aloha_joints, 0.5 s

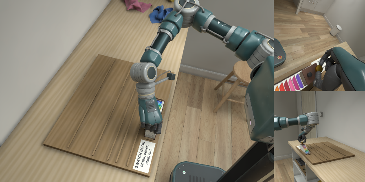R joints 98 32 -109 105 125 -52 -61, 411 39 86, 0 -1 -100, -47 88 -1, 7, tips 17 31 106, 19 62 108, 7 44 66, -10 40 58, -21 40 53. Torso joints 698. Base. Camera 442 506 815, 6 -65 -75, -98 -17 7
[1.705, 0.553, -1.905, 1.840, 2.185, -0.906, -1.071, 0.08, 0.017, 0.031, 0.106, 0.019, 0.062, 0.108, 0.007, 0.044, 0.066, -0.010, 0.040, 0.058, -0.021, 0.040, 0.053, 0.698, 0.000, 0.000, 0.000]

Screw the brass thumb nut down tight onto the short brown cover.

[1.970, 0.548, -2.232, 2.064, 1.870, -0.406, -0.270, 0.00, 0.018, 0.038, 0.103, 0.020, 0.053, 0.103, 0.007, 0.045, 0.063, -0.011, 0.042, 0.056, -0.021, 0.041, 0.051, 0.700, 0.000, 0.000, 0.001]
